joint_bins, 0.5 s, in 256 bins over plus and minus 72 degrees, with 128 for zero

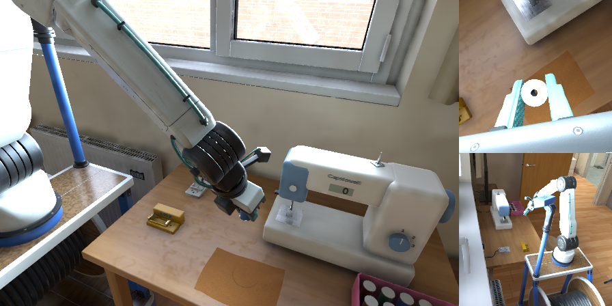R joints -7 20 114 42 40 -95, 789 135 204, 16 45 -88, 94 -33 0, 27. Camera 916 -306 611, -32 81 -49, 92 39 4

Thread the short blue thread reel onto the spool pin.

120 136 98 110 132 174 0
